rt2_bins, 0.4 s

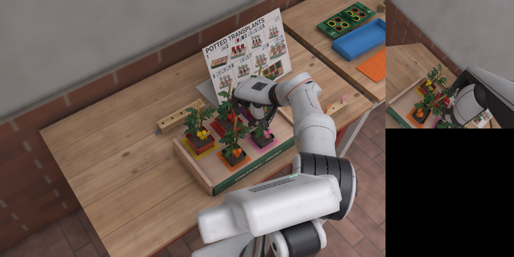R 496 -127 1104, 9 -3 -100, 93 37 7, 23, tips 21 35 177, 21 97 178, 9 61 105, -14 57 94, -31 55 85. Base. Camera -153 314 2119, 54 -22 -82, -37 -93 0

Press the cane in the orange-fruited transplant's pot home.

0 127 126 123 128 128 128 213 128 128 128 128 128 128 128 128 128 128 128 128 128 128 128 128 128 128
